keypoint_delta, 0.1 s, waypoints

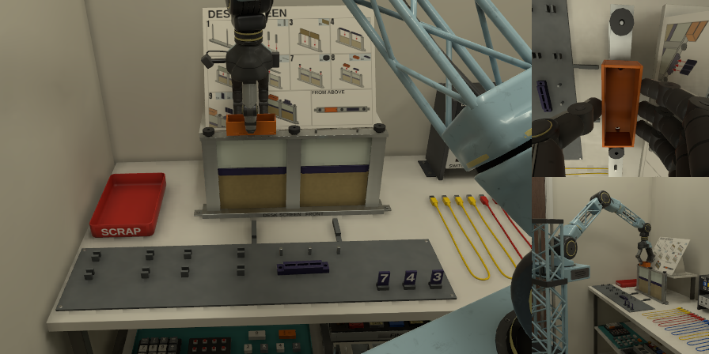R -40 499 1099, 0 100 5, -2 -5 100, 40, tips 0 -33 176, 30 30 178, 0 30 178, -30 30 178. Base. Camera 761, -1 52 86, 100 1 0

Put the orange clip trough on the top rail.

R500508501501499512500501484t500508498i500495499m500497499r500495499 B500500499
